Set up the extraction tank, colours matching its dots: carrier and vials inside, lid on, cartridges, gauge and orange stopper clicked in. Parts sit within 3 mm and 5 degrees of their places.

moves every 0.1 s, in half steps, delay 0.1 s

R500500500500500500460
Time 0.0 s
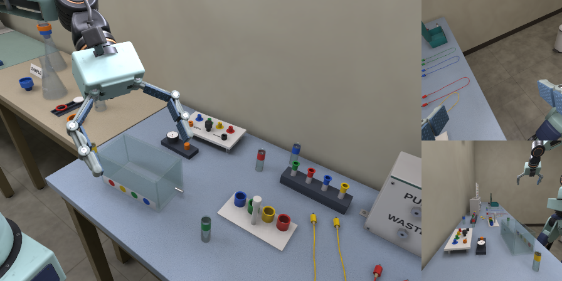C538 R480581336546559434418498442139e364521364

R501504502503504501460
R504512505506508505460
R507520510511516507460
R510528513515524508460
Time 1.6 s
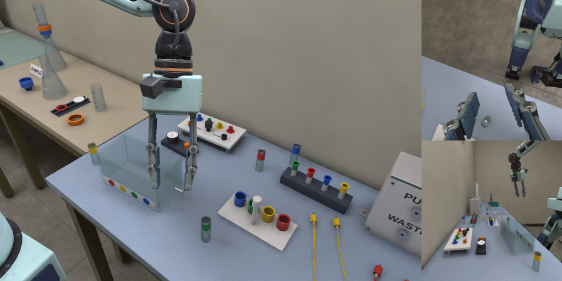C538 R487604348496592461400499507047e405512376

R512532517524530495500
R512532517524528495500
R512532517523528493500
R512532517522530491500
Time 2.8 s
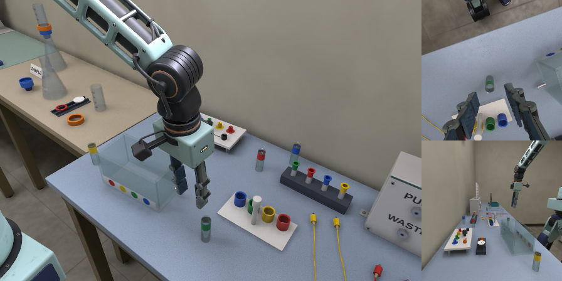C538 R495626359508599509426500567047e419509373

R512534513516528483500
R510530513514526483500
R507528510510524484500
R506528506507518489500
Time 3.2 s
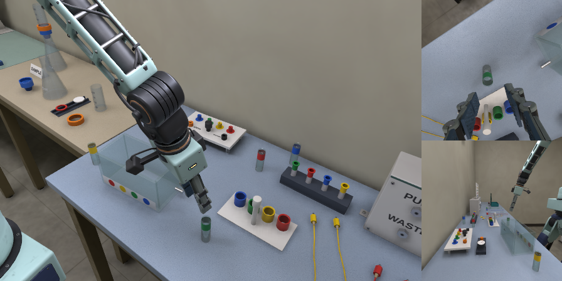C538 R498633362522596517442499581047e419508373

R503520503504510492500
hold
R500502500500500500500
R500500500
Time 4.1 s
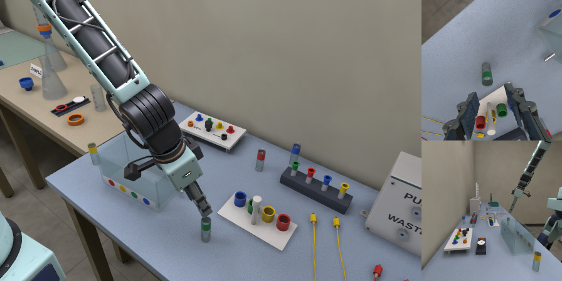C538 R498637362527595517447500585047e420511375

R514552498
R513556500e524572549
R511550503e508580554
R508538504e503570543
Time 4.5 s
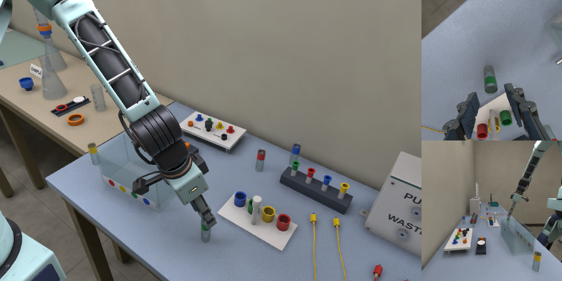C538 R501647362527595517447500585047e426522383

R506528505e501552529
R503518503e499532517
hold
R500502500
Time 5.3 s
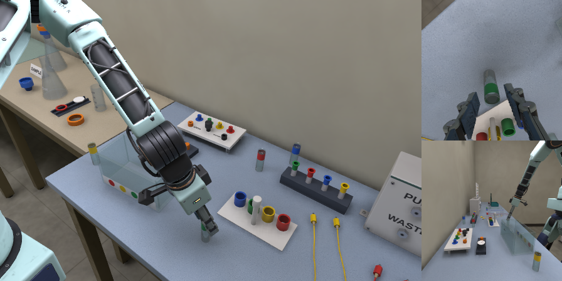C538 R502654363527595517447500585042e426534390

hold
hold
hold
hold
R501488502
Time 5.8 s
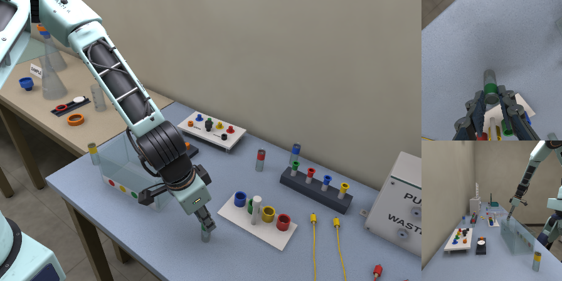C538 R502654362527595517447500585023e426534390

R501472502
R500452500500496500500
R501436502500492500500
R508418506500488500500
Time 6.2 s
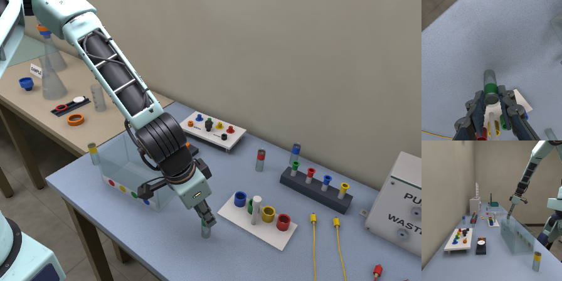C538 R503648363527595518446500584023e424529388

R518404511500482500500
R536404522500480500500
R558416537500480500500
R576440550500480500500
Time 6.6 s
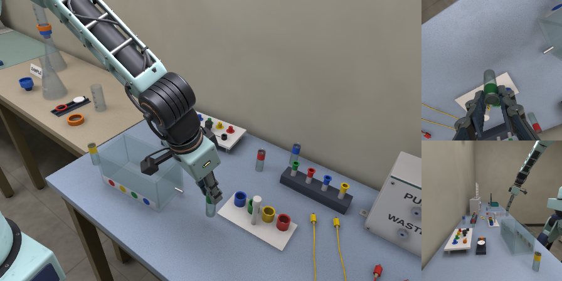C538 R505631364526595520438500578023e420517380

R589470556500480500500
R591502557501480497500
R589528558501480497500e578552515
R569548546501482497500e561584535
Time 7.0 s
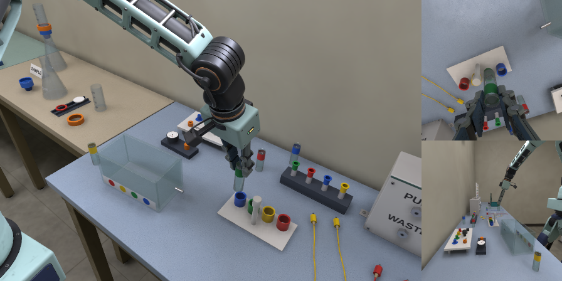C538 R524621377521595523425500567023e432520380

R545562530501484497500e539622557
R527566519503486497500e520654563
R516564512503488497500e509650550
R508558506502492499500e506614527
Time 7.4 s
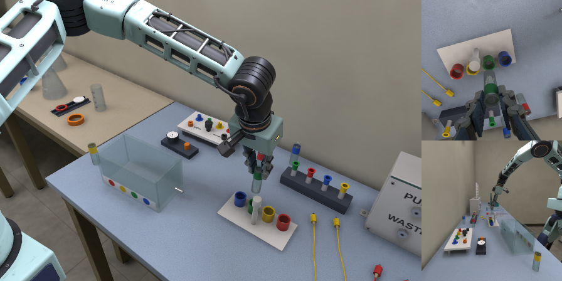C538 R535633384518595526418500557023e441544391

R501536502502496499500e504564511
R500516500e501526504
Re497510503
R499500498
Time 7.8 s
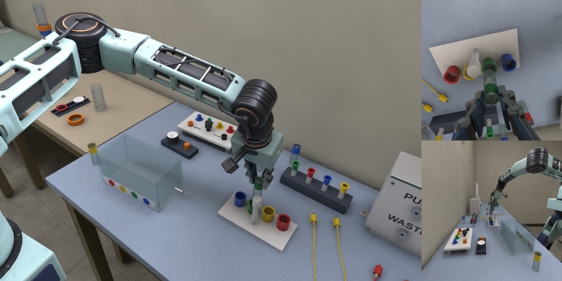C538 R536642385517595528415500553023e442560394

hold
hold
R498502501e499490498
R496506501497500499500e496488499
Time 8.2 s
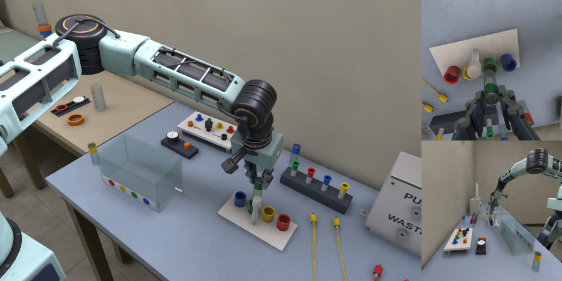C538 R536642384517595528416500554023e442561394

R494508500e496488499
R494510502e496486499
R498512501498500501500e501488497
R500512500e503488497
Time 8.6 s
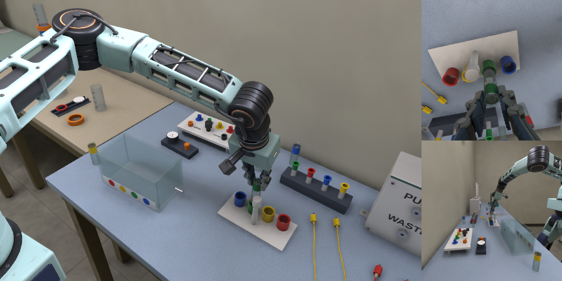C538 R535643385518595527416501553023e441558394

R500510500e505490496
R500508500e502500499
R500510500e499510503
R500512500e501512502
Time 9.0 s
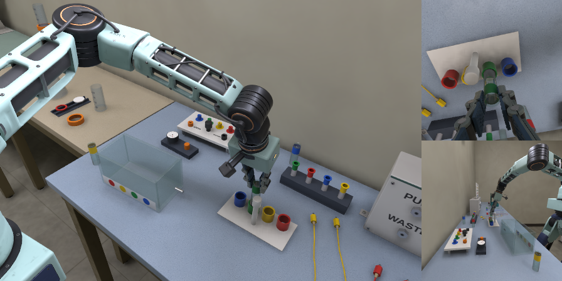C538 R535646385518595526416501554023e442556394

R500510500e499512503
R500510500e499512503
R500510500e499510503
R500510500e499510503
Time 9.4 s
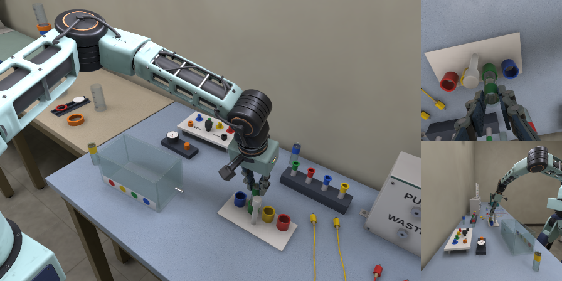C538 R535648385518595526416501554023e442559394

R500510500e497512503
R500510500
R500510500
R500510500
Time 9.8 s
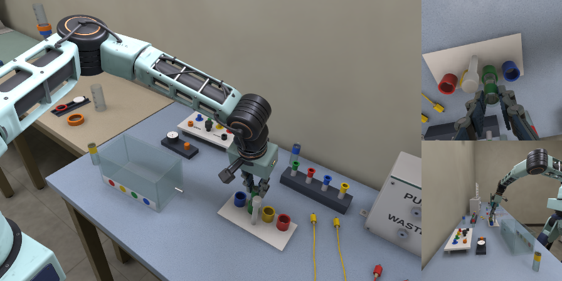C538 R535650385518595526415501553023e442561395

R500510500e497514503
R500508500
R500508500
hold
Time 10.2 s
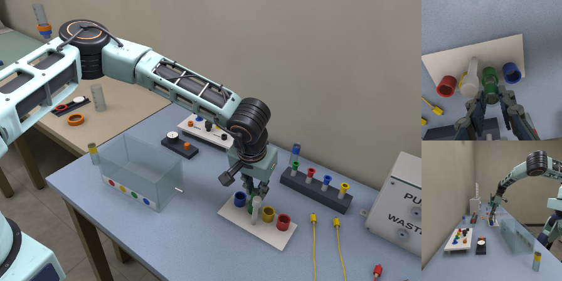C538 R535652385518595526416501553023e442564395

hold
R500500500500500500510
R500500500500500500507
hold
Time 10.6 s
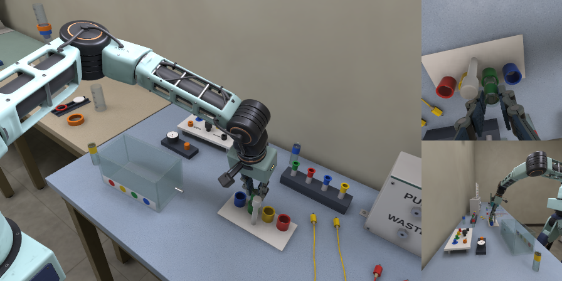C538 R534653385518595526415501553023e442564395

hold
R500498500
R499482498e497482499
R497464497e496456495
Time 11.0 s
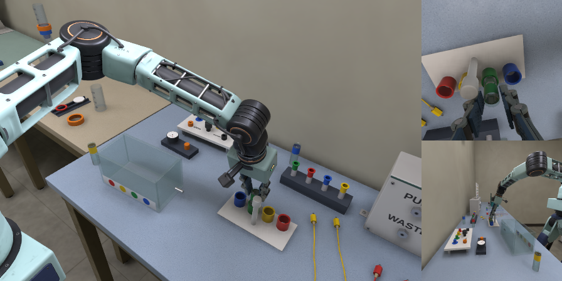C538 R534653385518595526415501553030e442564395

R498448515502504499500e491436492
R502442541502510499516e484422488
R510452572504514499500e477448495
R517472593503518497500e476486503
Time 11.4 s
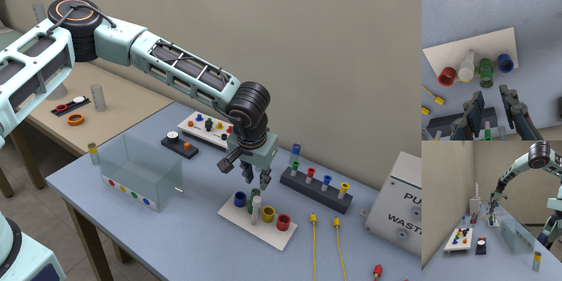C538 R535643388519594527417501556030e440551393

R520486603503518497500e482488502
R518492605505518496500e492494500
R521496602507518496500
R519508595505516496500
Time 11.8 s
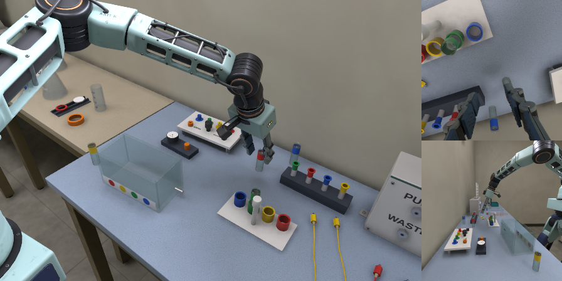C538 R538638410524593526426501567046e437548393

R515522569505512496500e506522505
R511530536503508497500e512506498
R507520515
hold
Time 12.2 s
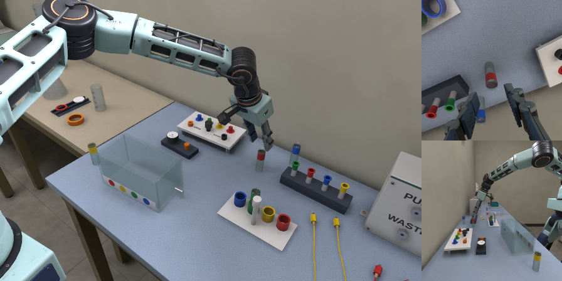C538 R541642425529592526432501574046e438553394

hold
hold
R503516501
R504532505
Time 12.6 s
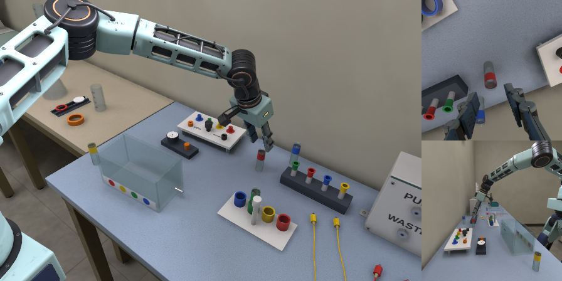C538 R542643425529592526433500574046e438553394

R506542506
R508542506
R508534504
R505528503e505526503
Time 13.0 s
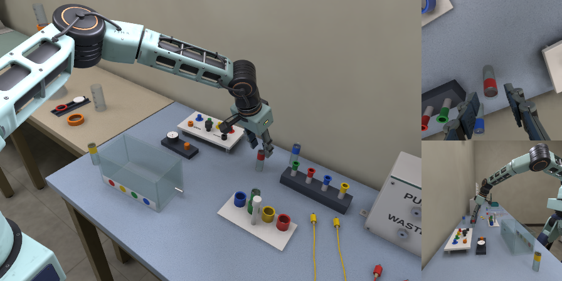C538 R543651427529592526433500574046e441558394

R501514504
hold
hold
hold
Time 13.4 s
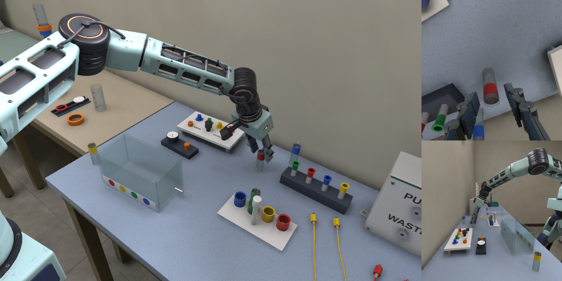C538 R543655427529592526433500574046e441561395

R500500500500500500473
hold
hold
hold
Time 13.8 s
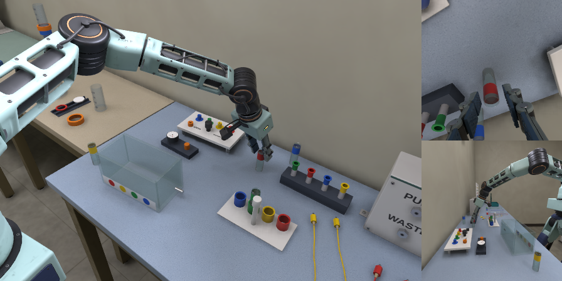C538 R543655427529592526433500574035e441561395

hold
hold
R500498500
R500484500
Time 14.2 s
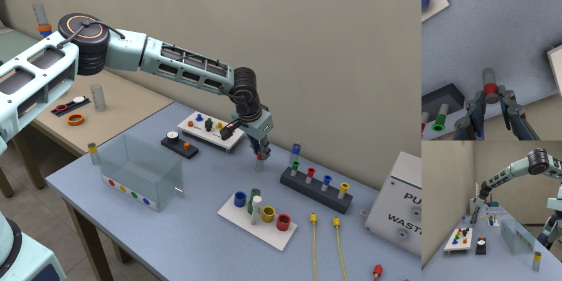C538 R543655427529592526433500574023e441561395

R497468499
R489454497500498500500
R475446495500496500500
R453442490500494500500
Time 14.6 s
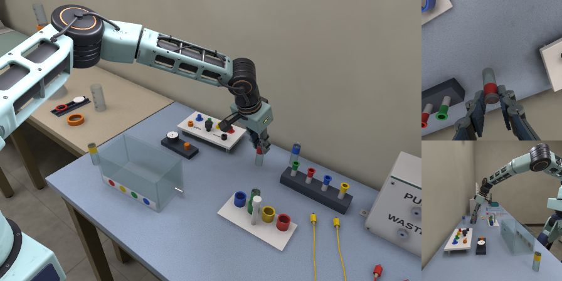C538 R542647427529592527432500573023e439557395

R431438486501494502500
R417438484499492503500
R415442483498492501500
R417446484498492501500
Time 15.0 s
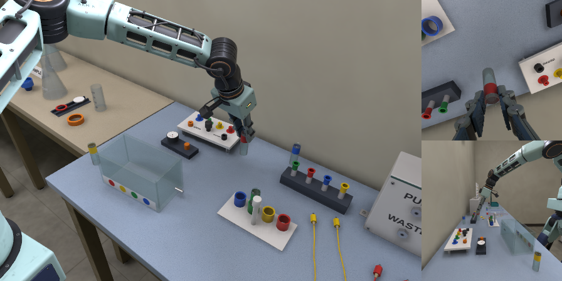C538 R527634424527592529428500569023e427545394

R422450485499492503500
R437460486499494503500
R457472490499496503500
R478486496
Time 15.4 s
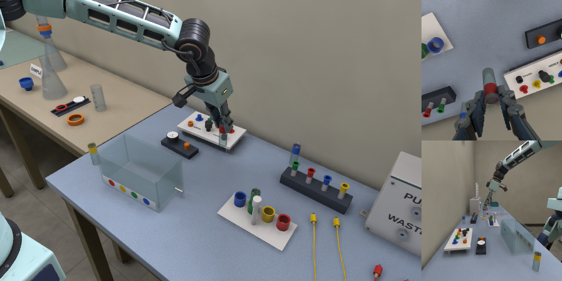C538 R512624421526592530425500566023e411534391

hold
hold
hold
hold
B501498499
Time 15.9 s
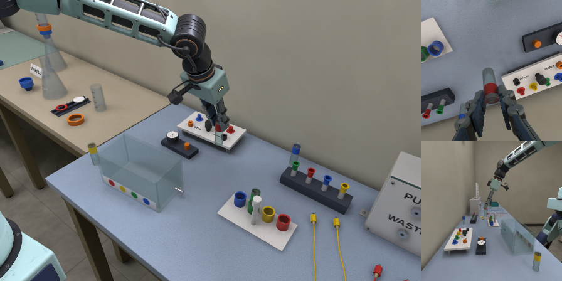C538 R510623420525592530424499565023e409532390

B502493498
B503488496
B504483494
B505479493
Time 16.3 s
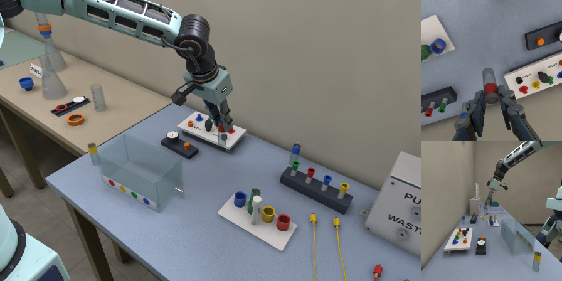C538 R513623419525592529425500566023e412532389

B506475492
B507472490
B507469489
B508466489
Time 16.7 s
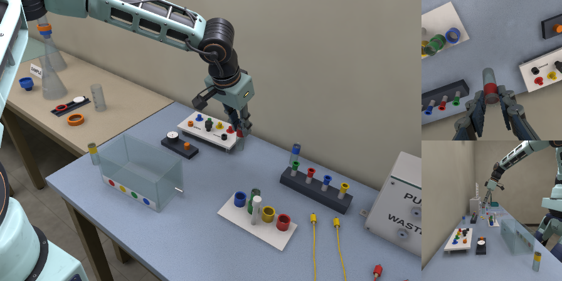C538 R527623414526592529426500568023e425532386

B508464488
B509463487
B509463487
B509463487
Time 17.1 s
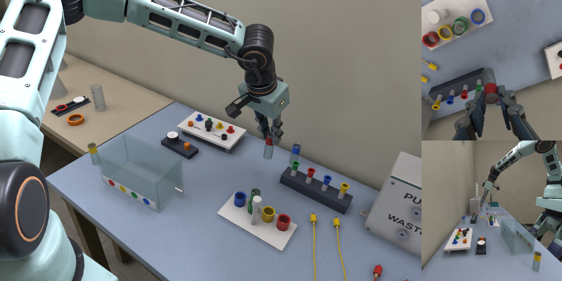C538 R546623405527592528429499570023e443532381

B509463488
B508465488
B508466489
R500500500499500498500 B507469489
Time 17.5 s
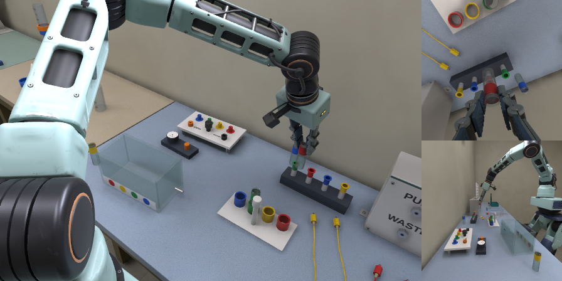C538 R565623395528592527432499573023e462532376

B507473491
B506476492
B505480493
B503485495
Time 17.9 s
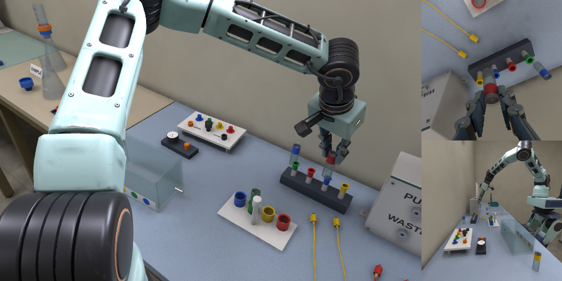C538 R580623388529592526434500575023e476532371

B502490496
B501495498
hold
hold
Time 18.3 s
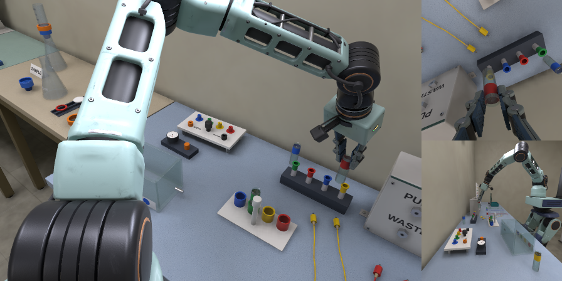C538 R586623384530592526435500576023e481532369

R483506493500498500500
R462516485500496500500
R438524477500494500500
R420530473498494501500
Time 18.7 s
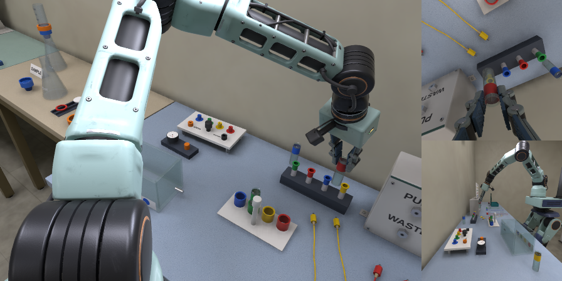C538 R582624383529592526434500575023e478531368

R410536467498492501500
R407540464499492503500
R412544467499492503500
R421548470499492503500e458508499
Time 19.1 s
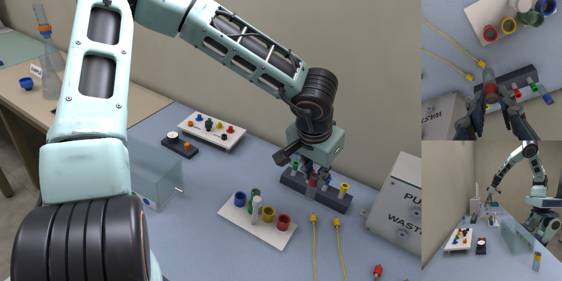C538 R564631376528592528430500571023e466527366

R450546480501494502500
R474544491501496502500
R493526498
hold
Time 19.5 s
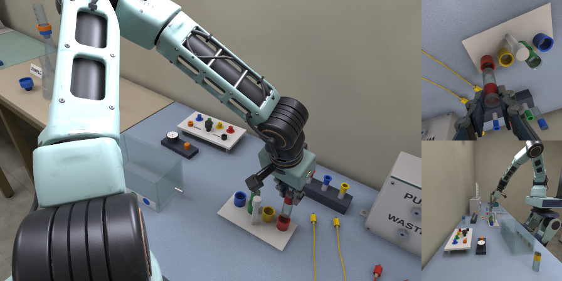C538 R552641371527592529427500568023e461531367

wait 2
R500500500
hold
R500502500
R503504501
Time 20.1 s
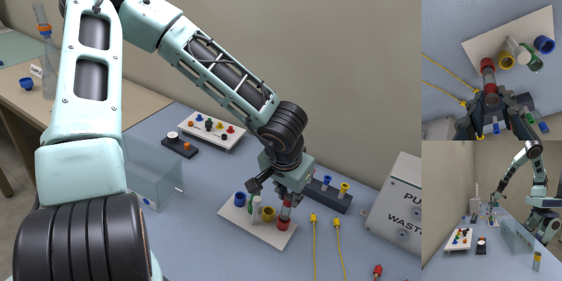C538 R552642371526592529426499568023e461531367

R503506501
R501508502
R501508502
R500510500
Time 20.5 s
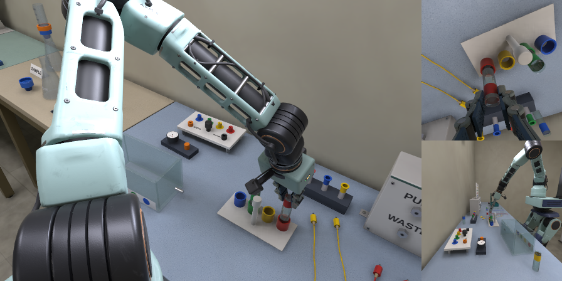C538 R552644372526592529426499568023e462532368

R500510500
R500510500
R500510500
R500510500
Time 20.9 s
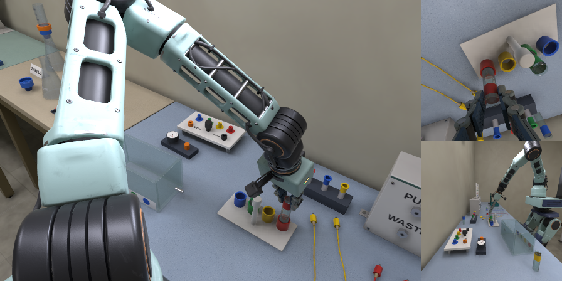C538 R552646372526592529426499568023e462534369

R500508500
R500508500
R500510500
R500510500
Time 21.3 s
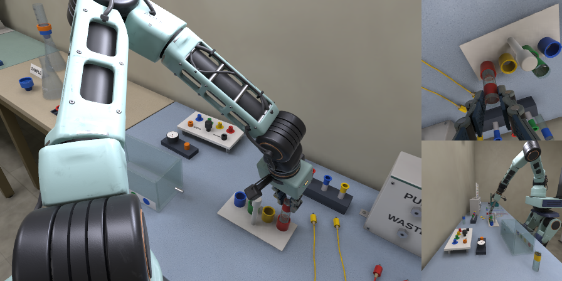C538 R552648372526592529426499568023e463536370

R500510500
R500510500
R500510500
R500510500
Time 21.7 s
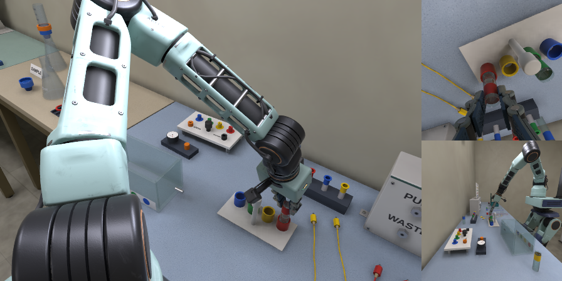C538 R552650372526592529426499568023e463537371

R500510500
R500510500
R500508500
hold
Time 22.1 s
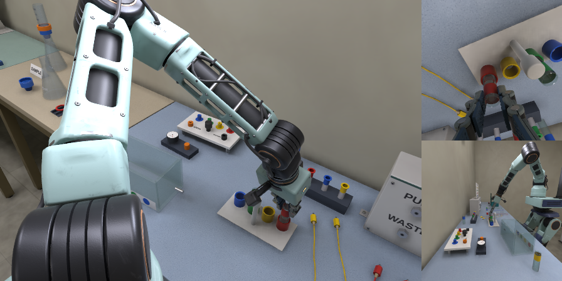C538 R552652372526592529426499568023e464539372

hold
R500500500500500500510
R500500500500500500507
hold
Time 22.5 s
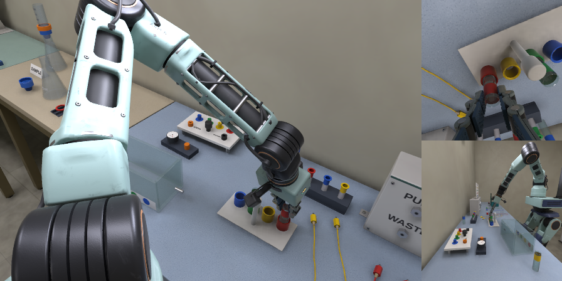C538 R552653372526592529426499568026e464540372

hold
R500496500
R497480497
R495462497
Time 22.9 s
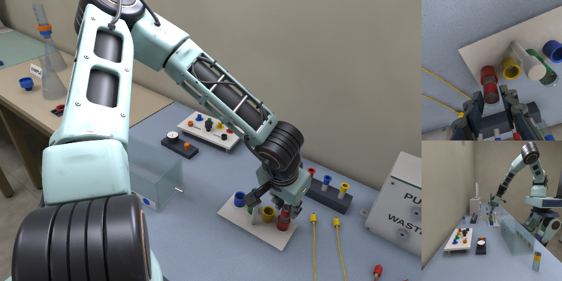C538 R553652372526592529426499568030e464540372

R500444515500498500500
R508436539498496501516
R520448571498494501500
R531468591498494501500
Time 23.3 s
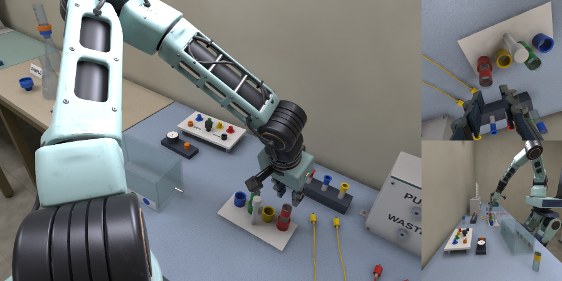C538 R553641375526592529425499567033e461531367

R534482601500494500500
R535488604500492500500
R533492605500492500500
R537494606500494500500
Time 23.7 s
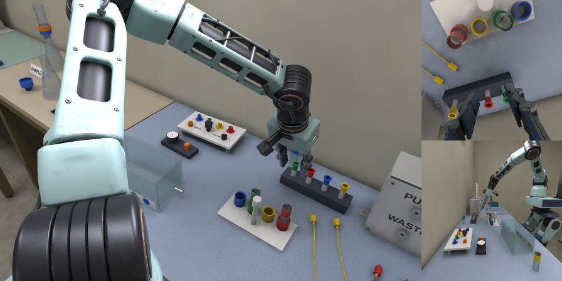C538 R559636396523593529422500563046e464534369

R535498604500494500500
R534502602502492499500
R534512601502492499500
R532522590502494499500
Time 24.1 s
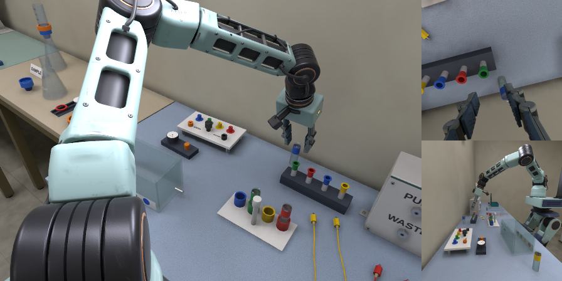C538 R566636418521593529419501559046e472542373

R522532562502496499500
R513536534502496499500
R504522513
hold
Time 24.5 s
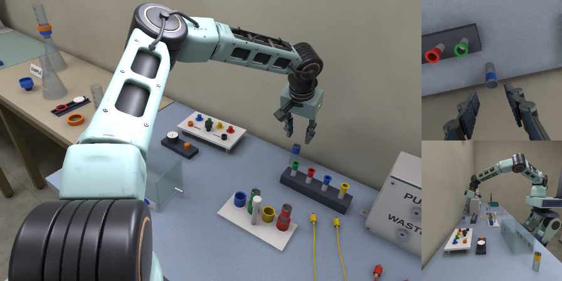C538 R571641431520594529417501556046e481552376

R500500500
hold
hold
hold
